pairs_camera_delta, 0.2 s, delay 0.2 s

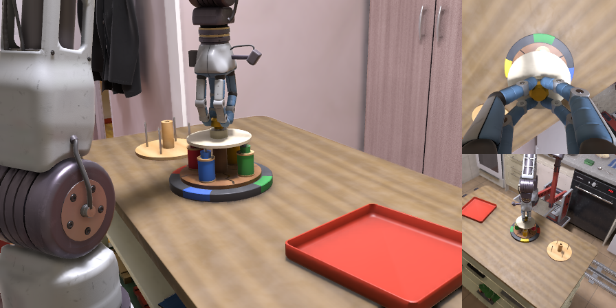R -26 -70 1027, 3 95 30, -30 30 -90, 4, tips 19 -10 145, 18 10 145, -18 9 145, -18 -10 145. Base. Camera 373, -4 -95 -30

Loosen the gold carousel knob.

position x=+1 y=-2 z=+0 rotation rx=-1.8 ry=-39.0 rz=-12.5 grip=-4 thumb thumb_x=-1 thumb_y=+17 thumb_z=-9 index index_x=+0 index_y=-26 index_z=-15 middle middle_x=+0 middle_y=-25 middle_z=-14 ring ring_x=+0 ring_y=+26 ring_z=-15
